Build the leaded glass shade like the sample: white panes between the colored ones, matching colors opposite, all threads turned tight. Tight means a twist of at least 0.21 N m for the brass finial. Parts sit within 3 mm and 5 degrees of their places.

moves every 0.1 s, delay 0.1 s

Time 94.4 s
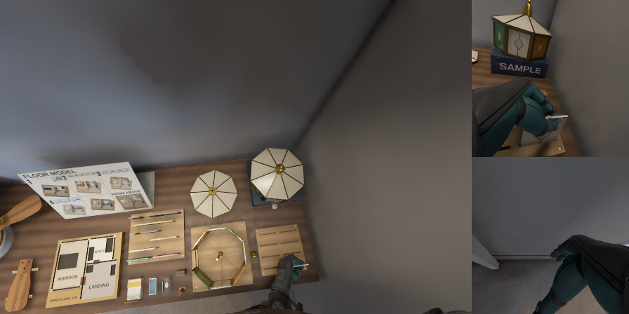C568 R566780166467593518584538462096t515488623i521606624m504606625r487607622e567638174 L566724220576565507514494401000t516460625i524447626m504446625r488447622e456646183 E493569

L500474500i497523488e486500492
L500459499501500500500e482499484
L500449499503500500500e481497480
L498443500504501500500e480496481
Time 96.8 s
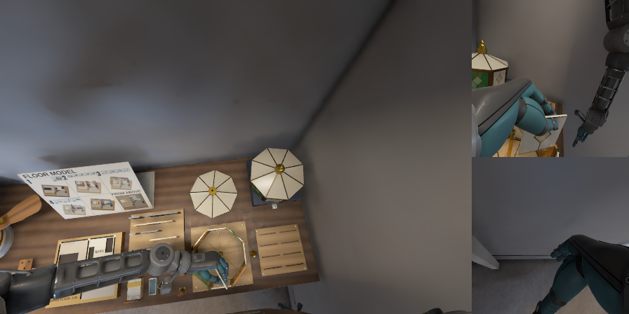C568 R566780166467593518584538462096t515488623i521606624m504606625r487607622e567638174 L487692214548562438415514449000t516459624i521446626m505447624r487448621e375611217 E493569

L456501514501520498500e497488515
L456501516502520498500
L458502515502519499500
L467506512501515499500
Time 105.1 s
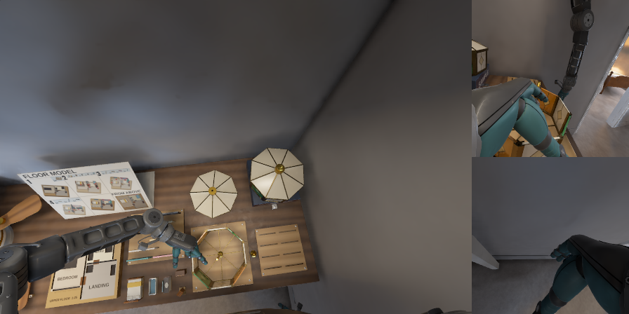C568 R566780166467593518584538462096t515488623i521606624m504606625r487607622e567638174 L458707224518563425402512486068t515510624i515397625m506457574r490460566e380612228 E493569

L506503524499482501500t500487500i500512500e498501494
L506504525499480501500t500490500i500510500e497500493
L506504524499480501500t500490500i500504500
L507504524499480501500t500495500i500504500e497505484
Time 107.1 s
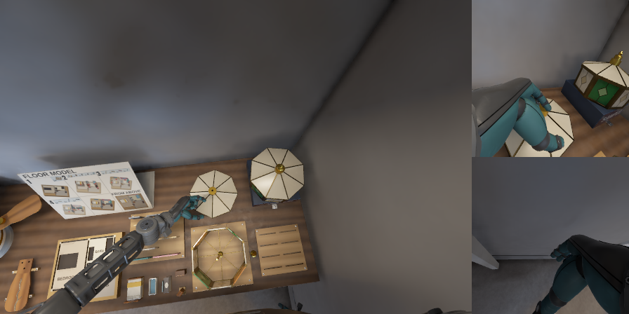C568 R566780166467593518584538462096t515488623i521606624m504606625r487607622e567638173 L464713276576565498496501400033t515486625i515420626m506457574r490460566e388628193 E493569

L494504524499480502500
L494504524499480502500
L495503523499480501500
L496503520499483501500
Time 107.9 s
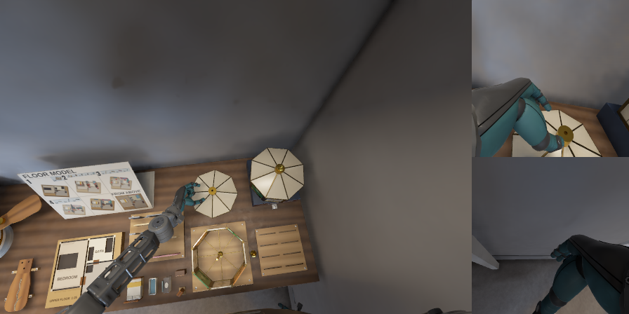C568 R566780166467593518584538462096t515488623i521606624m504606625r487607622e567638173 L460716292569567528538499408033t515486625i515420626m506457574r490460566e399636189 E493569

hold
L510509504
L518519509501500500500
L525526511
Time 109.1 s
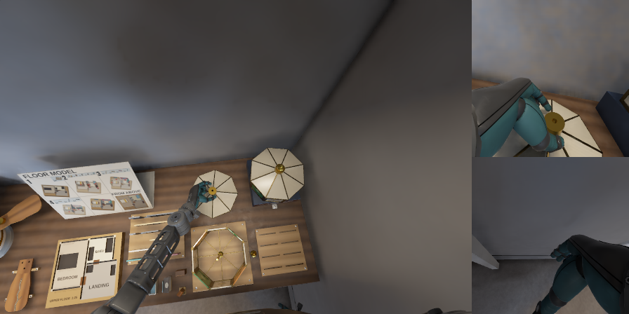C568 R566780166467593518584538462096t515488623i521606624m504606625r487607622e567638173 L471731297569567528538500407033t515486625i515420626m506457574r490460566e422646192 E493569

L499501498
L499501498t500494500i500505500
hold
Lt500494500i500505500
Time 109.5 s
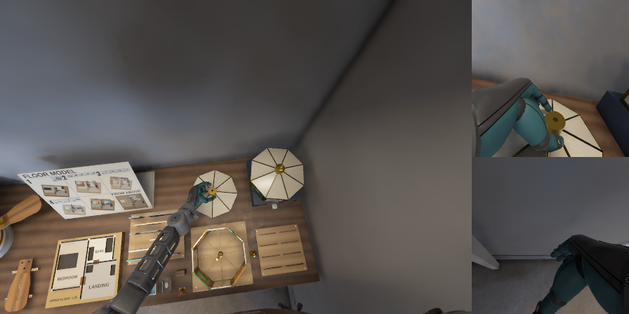C568 R566780166467593518584538462096t515488623i521606624m504606625r487607622e567638173 L470731296569567528538500408029t515484625i515422626m506457574r490460566e422646192 E493569

Lt500495500i500505500
Lt500500499i500505500
L500500500i500506500
Li500506500
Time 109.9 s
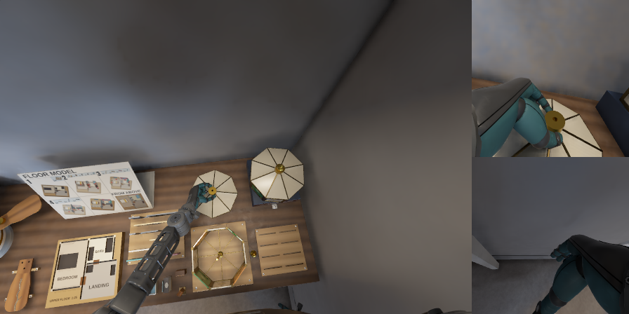C568 R566780166467593518584538462096t515488623i521606624m504606625r487607622e567638173 L471731296569567528538500407024t515481625i515428626m506457574r490460566e422646192 E493569

Li500506500
Lt500493499i500508498
Lt501478496i502521493m500500497r500500497
Lt503465490i505533486
Lt503466489m500500497r500500497
L501494500t502475493i504524491m500500497r500500497
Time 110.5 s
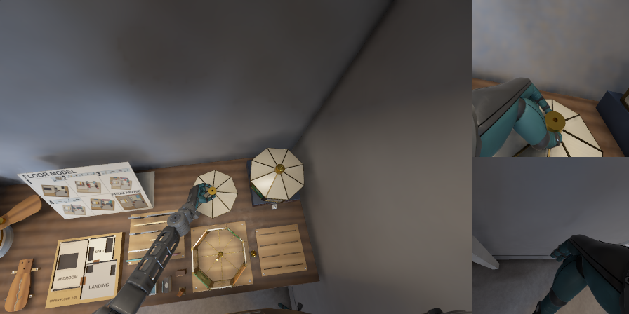C568 R566780166467593518584538462096t515488623i521606624m504606625r487607622e567638173 L470731296569567528538500408020t515479624i515432625m506457572r490460564e422646192 E493569

L501482501t502478494i503523492m500500497r500500497
L499466502501500500500t502474493i503527490m500500497r500500497e460486503
L498452501501501500500t505470490i505530488m500500497r500500497e447478508
L500444500500502500500t506466488i506533485m500500497e443473514
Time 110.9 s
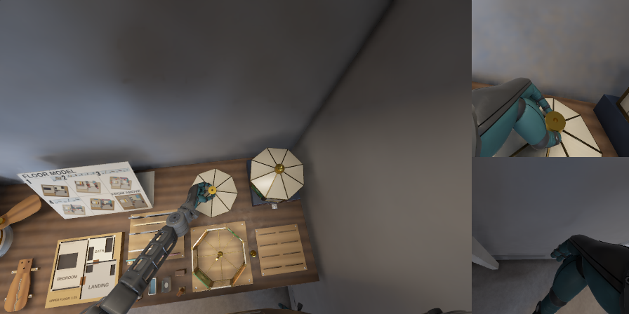C568 R566780166467593518584538462096t515488623i521606624m504606625r487607622e567638173 L471724296568567529538500408019t513479624i515432625m506457568r490460560e414644192 E493569

L500442500500503500500t506465487i507534484m500500497r500499497e447470517
L500442498t506462486i508538483m500500497e455470516
L501443496500503499500m500499498
L503448486500504499500r500499499e464468511
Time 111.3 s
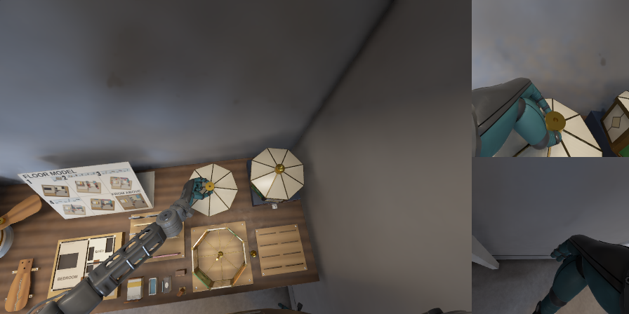C568 R566780166467593518584538462096t515488623i521606624m504606625r487607622e567638174 L470702296569567527536501407019t514478624i515433625m506457565r490459557e393632197 E493569

L505458472500505500500e471471499
L508470457500505500500e479476485
L510478449500505500500
L510482447501505500500
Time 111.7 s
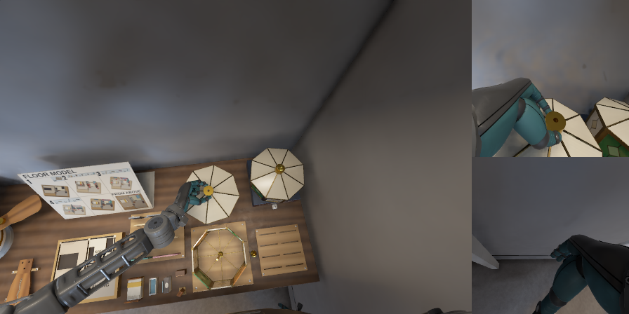C568 R566780166467593518584538462096t515488623i521606624m504606625r487607622e567638174 L472685286570568523530501405019t514479624i515433625m506456563r490458556e380621197 E493569

L509485447500506500500
L509488446500506499500
L509491446500505499500
L510496444500505500500
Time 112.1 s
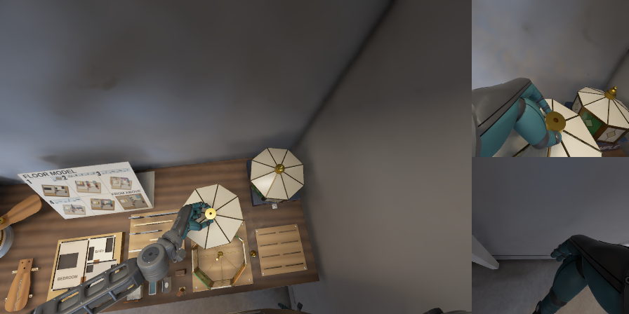C568 R566780166467593518584538462096t515488623i521606624m504606625r487607622e567638174 L476679264571568518523501403019t514479624i515433625m506456563r490458556e376613187 E493569

L510500444500505500500e501489471
L509504445500505500500
L509506446500504500500t505461485i507536483m500499499r499499500
L507512457500504500500
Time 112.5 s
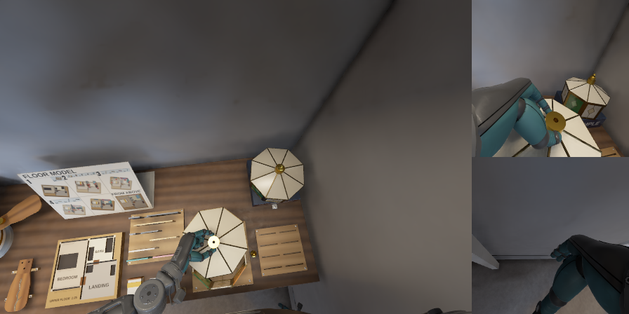C568 R566780166467593518584538462096t515488623i521606624m504606625r487607622e567638173 L480678241572568513517501401019t514479624i515433625m506456563r490458556e376608176 E493569

L505522472
L502528487
L501528495
L499521499
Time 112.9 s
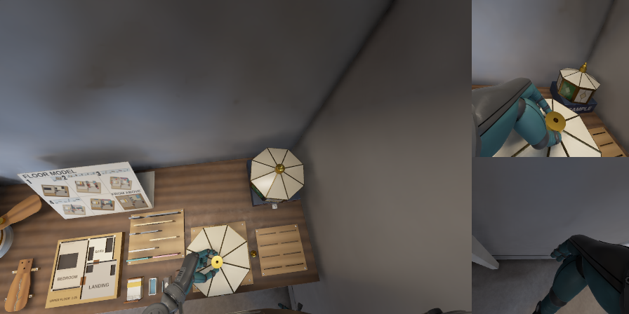C568 R566780166467593518584538462096t515488623i521606624m504606625r487607622e567638173 L483686228573568511514501401020t514478624i515433625m506455562r489457556e379609170 E493569

hold
hold
hold
hold
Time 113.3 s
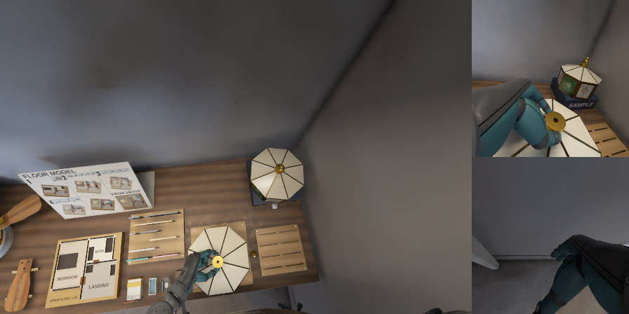C568 R566780166467593518584538462096t515488623i521606624m504606625r487607622e567638173 L483692227573568511514501401020t514478624i515433625m506455562r489457556e381612169 E493569

hold
L499500501
L498501501499500499500
L496502502498500498500
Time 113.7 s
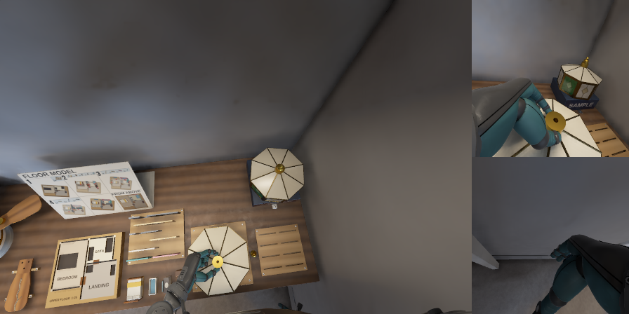C568 R566780166467593518584538462096t515488623i521606624m504606625r487607622e567638173 L483692228573568511514501401020t514478624i515433625m506455562r489457556e381612169 E493569

L495503503497499497500
L496504503
L498505501
L499505500499500500500
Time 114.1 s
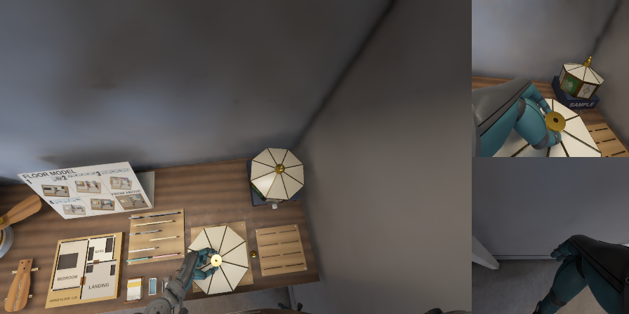C568 R566780166467593518584538462096t515488623i521606624m504606625r487607622e567638173 L481693228575566509514498401019t514478624i515433625m506455562r489457556e380612170 E493569

L499505500
L500505500t507461485i507536484
L500505499
L500505499
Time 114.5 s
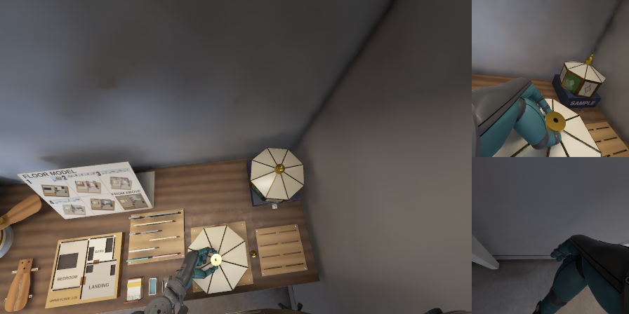C568 R566780166467593518584538462096t515488623i521606624m504606625r487607622e567638173 L481696229575566509514497401019t514478624i515433625m506455562r489457556e381613170 E493569

L499505500
L499505500
L500505500
L500506500
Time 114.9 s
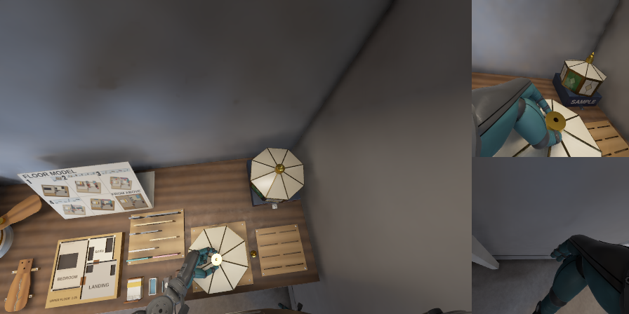C568 R566780166467593518584538462096t515488623i521606624m504606625r487607622e567638173 L481698228575566509515497401019t515478624i515433625m506455562r489457556e382614170 E493569

L500505500
L499505500
L499505500
L500506501
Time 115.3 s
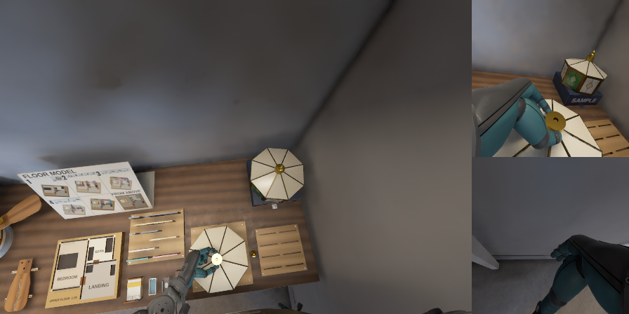C568 R566780166467593518584538462096t515488623i521606624m504606625r487607622e567638173 L481701228575566509514497401019t515478624i515433625m506455562r489457556e383615170 E493569

L500505500
L500505500
L499505500
L500504500
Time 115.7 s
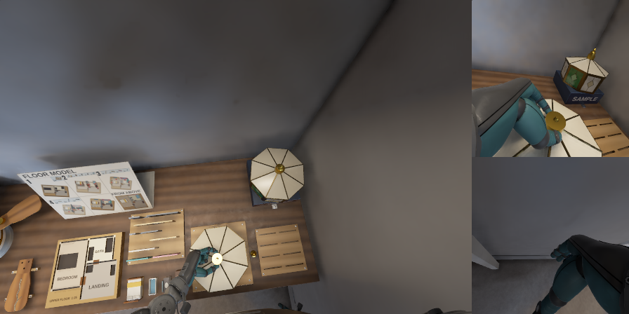C568 R566780166467593518584538462096t515488623i521606624m504606625r487607622e567638173 L481703228575566509514497401019t515478624i515433625m506455562r489457556e384616170 E493569

hold
hold
L500499500500500500500
hold
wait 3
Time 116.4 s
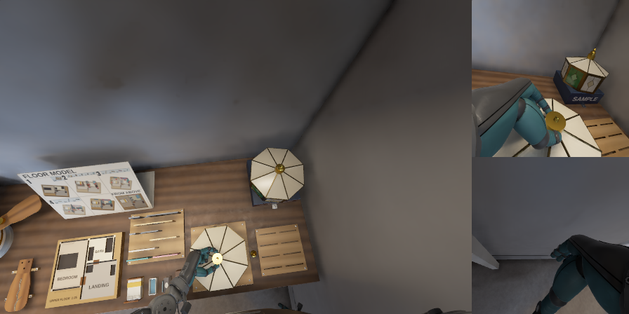C568 R566780166467593518584538462096t515488623i521606624m504606625r487607622e567638173 L481704228575566509514498401020t515479624i515432625m506455562r489457556e384617170 E493569

L500500500t503479495i503519495
Lt501500500i500501500
Lt500502500i500498500
Lt500504500i500496500
Lt500504500i500494500m500501503r500501502
Lt501502500i501494500m500501506r501502506
Lt501500500i501497500r501503507
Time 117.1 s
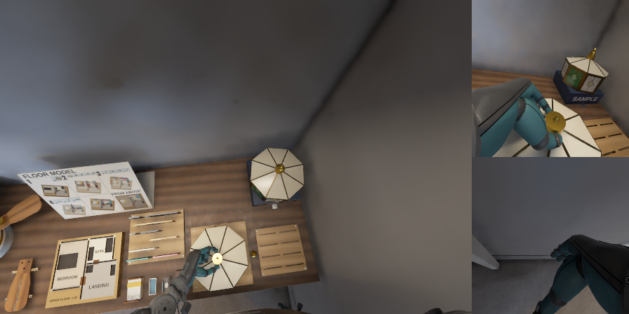C568 R566780166467593518584538462096t515488623i521606624m504606625r487607622e567638173 L481704228575566509514498401026t514483624i514428626m506455563r489457556e384617170 E493569

Lt500498500m500500506r501502506
L498494500t500503500i500496500m500500506r500501504
L495482499t500503500r500500503
L486473501500498500500
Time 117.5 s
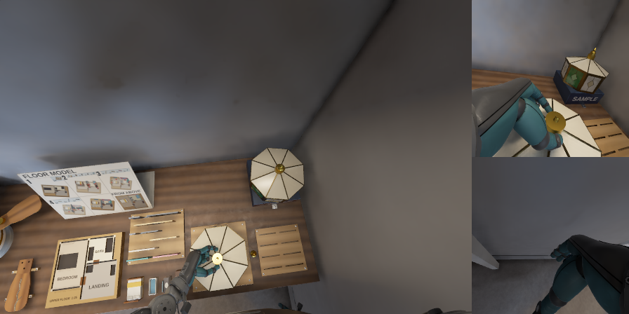C568 R566780166467593518584538462096t515488623i521606624m504606625r487607622e567638173 L481703228575566509514497401028t515483624i515424626m506456571r490460564e384616170 E493569

L475471504500495500500m500500501
L464477510500490501500
L455486515501486501500
L450493518501484501500
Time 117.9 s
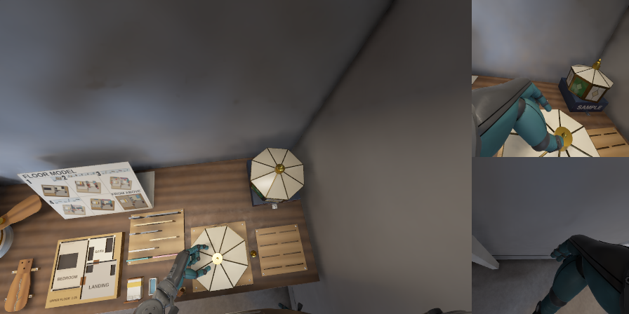C568 R566780166467593518584538462096t515488623i521606624m504606625r487607622e567638173 L472693230573566514521497402032t515486624i515421626m506456574r490460566e376606172 E493569

L449496519501483501500m500500501
L454496517501485501500
L464497513501488501500
L477498509501492500500
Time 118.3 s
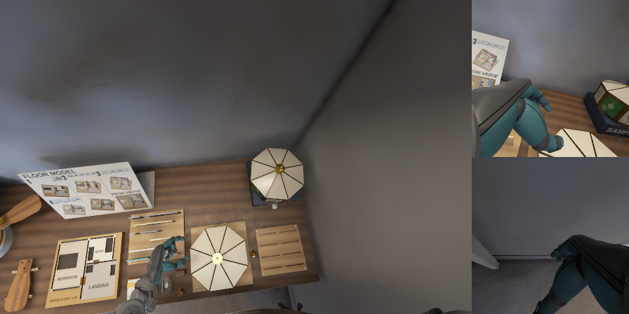C568 R566780166467593518584538462096t515488623i521606624m504606625r487607622e567638173 L451690238568567531542499409032t515486624i515421626m506456574r490460566e370597175 E493569

L490500504
hold
hold
hold
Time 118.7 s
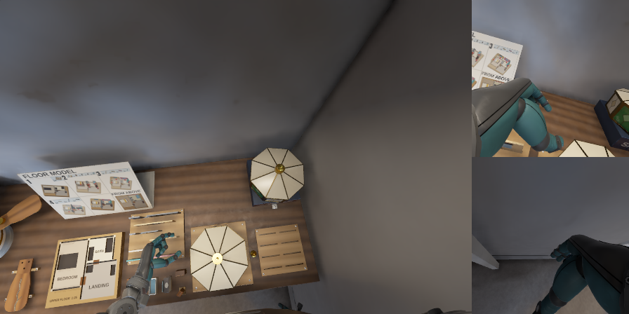C568 R566780166467593518584538462096t515488623i521606624m504606625r487607622e567638173 L445690240565567536549500413032t515486624i515421626m506456574r490460566e369594176 E493569

B500502497
B500510487
B500521472
B499533456
B498542443
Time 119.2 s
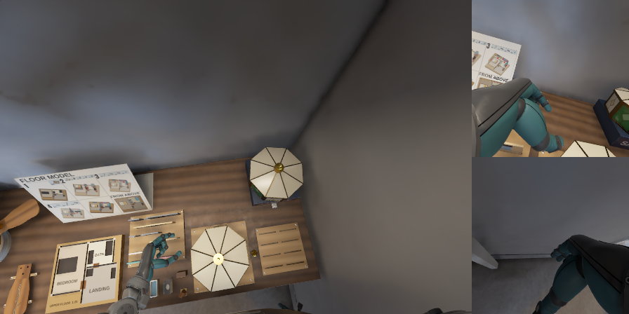C568 R566780166467593518584538462096t515488623i521606624m504606625r487607622e567638173 L446690240565567536549500413032t515486624i515421626m506456574r490460566e369595176 E493569

B497550433
B494555426
B490557423
B487556423
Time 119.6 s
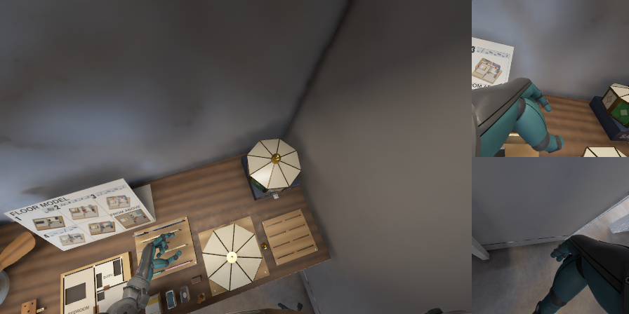C568 R566780167467593518584538462096t515488623i521606624m504606625r487607622e567638173 L445690240565567536549500413032t515486624i515421626m506456574r490460566e369595176 E493569

B485553426
L500499501 B484547433
B485539443
B487529456
